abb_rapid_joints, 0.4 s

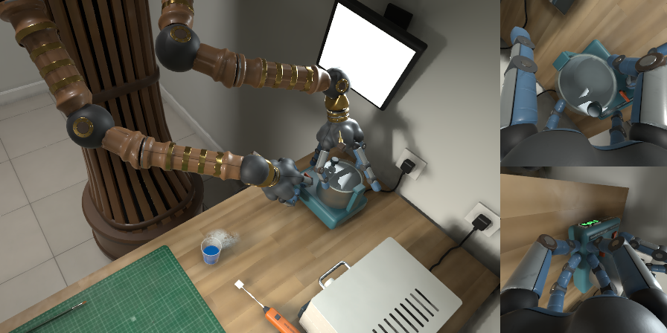R joints 4 44 -64 61 74 -54 -10, 702 265 865, 0 71 -71, 71 50 50, 21, tips 0 -21 176, 20 1 176, 1 20 176, -20 -1 176. L joints -38 72 102 96 -47 -70 22, 793 349 956, 42 0 -91, -1 -100 0, 123, tips 0 70 179, 123 0 175, 0 -73 179, -123 0 175. Torso joints 465. Camera 1150 -360 1762, -49 45 -74, 61 79 8
T_ROB_R: MoveAbsJ [3.6,44.3,-64.3,60.9,74.4,-53.6,-9.5], vmax, fine, tool0;
T_ROB_R: g_MoveTo 21.4;
T_ROB_R: Set_thumb [0.0,-21.2,176.1];
T_ROB_R: Set_index [19.5,1.0,176.1];
T_ROB_R: Set_middle [0.7,19.8,175.9];
T_ROB_R: Set_ring [-19.9,-0.9,176.0];
T_ROB_L: MoveAbsJ [-38.1,71.6,101.5,95.8,-46.6,-70.0,22.3], vmax, fine, tool0;
T_ROB_L: g_MoveTo 122.9;
T_ROB_L: Set_thumb [0.0,70.0,178.6];
T_ROB_L: Set_index [123.0,0.0,174.7];
T_ROB_L: Set_middle [0.1,-72.5,178.7];
T_ROB_L: Set_ring [-123.0,0.0,174.7];
Set_torso [464.9];

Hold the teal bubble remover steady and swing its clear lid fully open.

T_ROB_R: MoveAbsJ [3.5,44.3,-64.4,60.8,74.3,-53.6,-9.5], vmax, fine, tool0;
T_ROB_R: g_MoveTo 20.3;
T_ROB_R: Set_thumb [0.0,-21.4,176.2];
T_ROB_R: Set_index [17.9,-0.1,175.1];
T_ROB_R: Set_middle [-0.1,18.9,175.1];
T_ROB_R: Set_ring [-18.2,0.0,175.2];
T_ROB_L: MoveAbsJ [-37.9,73.3,99.7,96.4,-49.2,-71.6,23.8], vmax, fine, tool0;
T_ROB_L: g_MoveTo 107.9;
T_ROB_L: Set_thumb [0.0,61.9,177.8];
T_ROB_L: Set_index [129.8,0.0,169.7];
T_ROB_L: Set_middle [0.0,-58.1,177.1];
T_ROB_L: Set_ring [-129.9,0.0,169.7];
